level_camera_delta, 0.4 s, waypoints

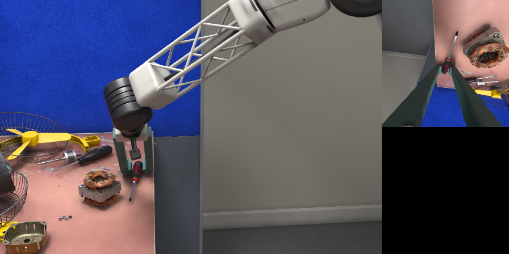R -162 583 1183, -6 71 70, -100 0 -9, 32. Camera 1363, 0 36 93, 100 0 0

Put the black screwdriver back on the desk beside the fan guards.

R500502501500500500468
